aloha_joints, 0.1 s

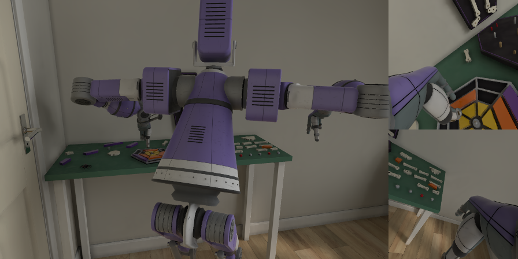R joints 115 113 -90 129 84 -50 8, 360 -406 161, 0 0 -100, 98 17 0, 72, tips 15 -12 123, 15 106 124, 6 44 74, -10 40 66. L joints 115 110 -117 140 34 -58 76, 314 393 50, -7 -5 -100, -89 -46 8, 10, tips 15 -29 124, 15 -65 125, 7 -43 72, -10 -40 66. Torso joints 405. Base. Camera -866 -209 469, 93 27 -25, 28 -96 1
[2.013, 1.912, -2.035, 2.441, 0.596, -1.012, 1.333, 0.11, 0.015, -0.029, 0.124, 0.015, -0.065, 0.125, 0.007, -0.043, 0.072, -0.010, -0.040, 0.066, 2.011, 1.973, -1.574, 2.257, 1.468, -0.875, 0.141, 0.75, 0.015, -0.012, 0.123, 0.015, 0.106, 0.124, 0.006, 0.044, 0.074, -0.010, 0.040, 0.066, 0.405, 0.000, 0.000, 0.000]

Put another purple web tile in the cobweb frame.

[2.011, 1.920, -2.023, 2.440, 0.610, -1.010, 1.317, 0.10, 0.015, -0.028, 0.124, 0.015, -0.064, 0.125, 0.006, -0.043, 0.074, -0.010, -0.040, 0.065, 2.011, 1.972, -1.575, 2.256, 1.468, -0.874, 0.141, 0.75, 0.015, -0.012, 0.123, 0.015, 0.106, 0.124, 0.006, 0.043, 0.075, -0.010, 0.040, 0.066, 0.405, 0.000, 0.000, 0.000]
